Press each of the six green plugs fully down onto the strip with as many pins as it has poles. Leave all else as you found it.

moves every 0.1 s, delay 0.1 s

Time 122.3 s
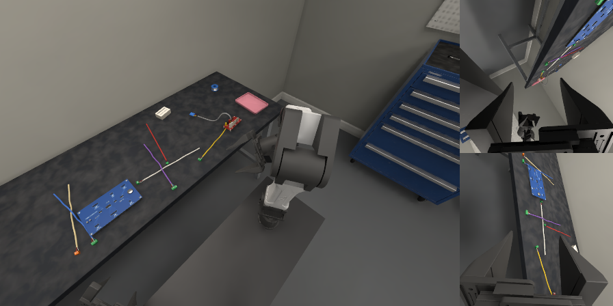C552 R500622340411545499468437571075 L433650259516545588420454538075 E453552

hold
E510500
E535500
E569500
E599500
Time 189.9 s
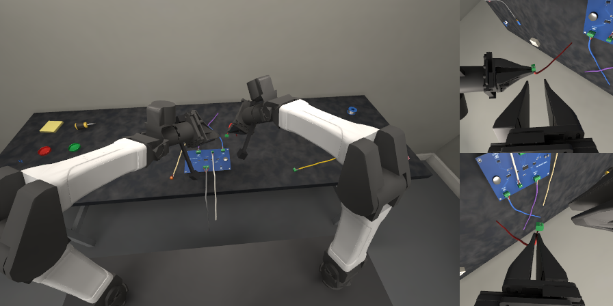C552 R498624372449569551424435510003 L489614359569532565440575527025 E495552

hold
L502496504500501498500
hold
L501497504
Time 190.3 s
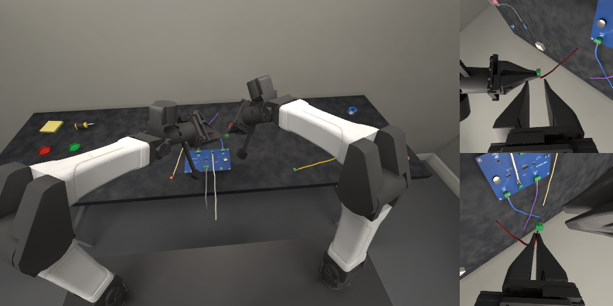C552 R498624372449569551424435510003 L491614359572531562442577528025 E495552

L502499504
L508502509500499499500
L514505515
L517506518501498499500
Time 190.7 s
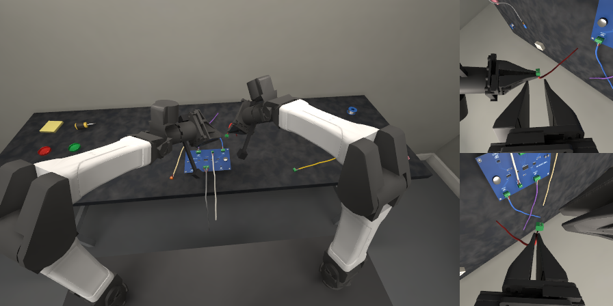C552 R498624372449569551424435510003 L492615360571531563442577527025 E495552

L517504516501498499500
L513502512
L510500510
L506500508500499499500
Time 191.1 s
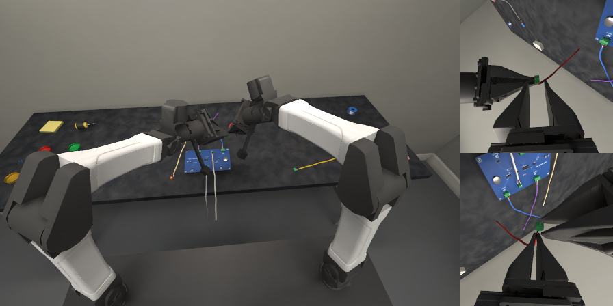C552 R498624372449569552424435510003 L497618365570531564442577526025 E495552

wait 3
L504500504
L504501505500499499500
L503502505
hold
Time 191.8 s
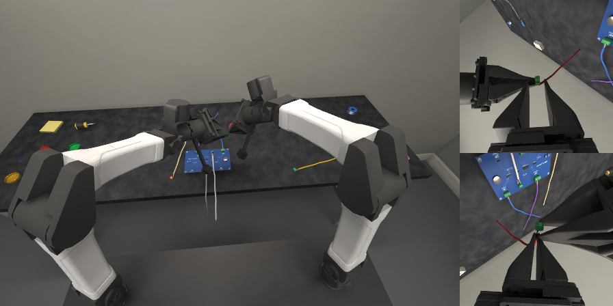C552 R498624372449569552424436510003 L497618365570531564442578526025 E495552

R498502502
hold
hold
L503502504500500499475
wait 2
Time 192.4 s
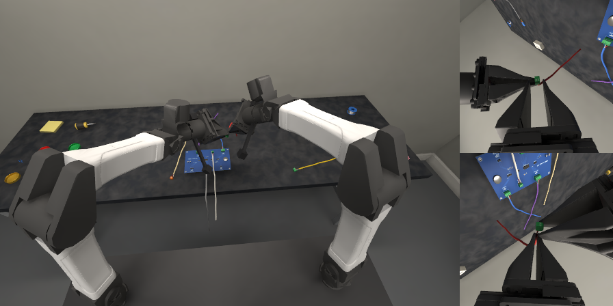C552 R498624372449569552424436510004 L497618366570531564443578525009 E495552

L503500503
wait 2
R498499502500500501518
R499498502501500500500
R498497501
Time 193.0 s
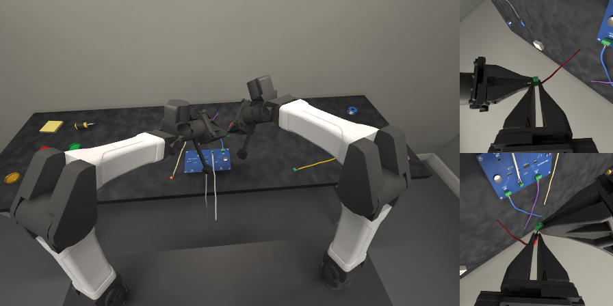C552 R498624373449569552424436510021 L497618366570531564443578525007 E495552

R500496501
R504491496
R509484490
R514475483501499501500
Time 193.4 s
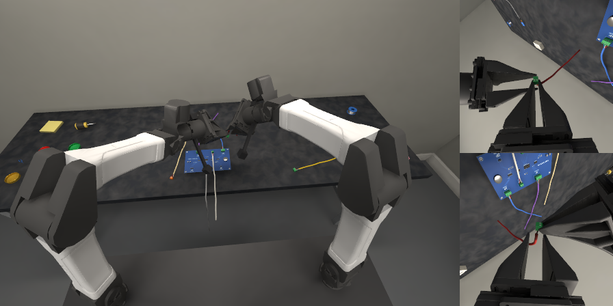C552 R499623372450569552424436511021 L497618366570531564443578525007 E495552

R519472480501499500500 L501498504500499500500
R517477484504499498500 L493489505501498501500
R514486490507499496500 L483479507501497503500
R524494492509500492500 L475475508501494507500
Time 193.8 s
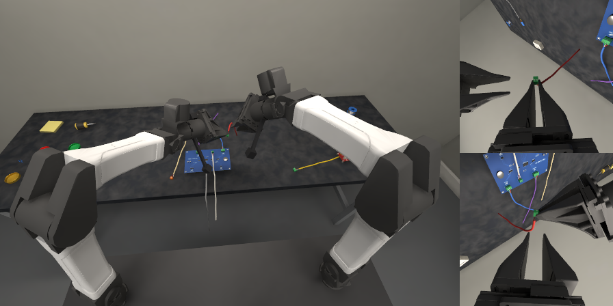C552 R505614367450567555423437506021 L495617367569533565441577524007 E495552

R537496492512501489500 L470472509501491510500
R548495489513500487500 L471475507501490513500
R555493488513500487540 L474483506501490514500
R557495486511500487540 L481502505499491516500
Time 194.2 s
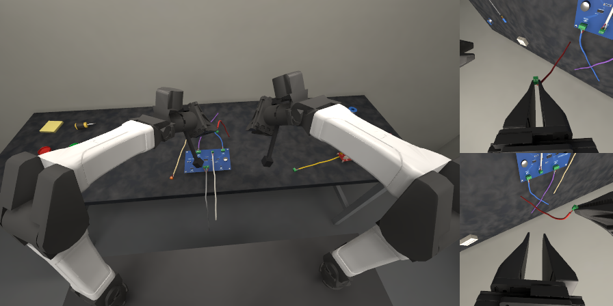C552 R519614363459566563415448499021 L486614369557544569428568515007 E495552

R556499483509500487540 L487520504498492517500
R554504482508500487529 L493532501497493517500
R554507483507499486500 L498541498497494518500
R556509487506500484500 L502546496497495519500
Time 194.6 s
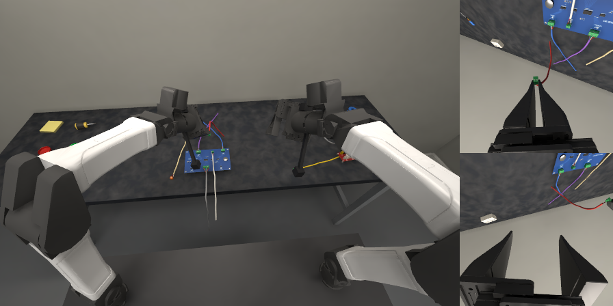C552 R543614356472564571406466493075 L481623370535557574413549504007 E495552

R555512490506501483500 L504548495497496519500
R548523490505501483500 L506553495497496519500
R539535491504501484500 L509556495497496520500
R524544494501500488500 L514553496498496518500
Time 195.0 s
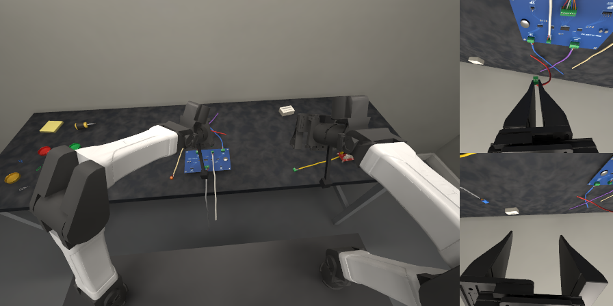C552 R560621353485565575401486493075 L483637369519564574405530498007 E495552

R512547497500499491500 L519548499500497516500
R506536499500500494500 L522540502502498512500
R504523500 L522531504503498508500
R502513500 L518522504503498505500
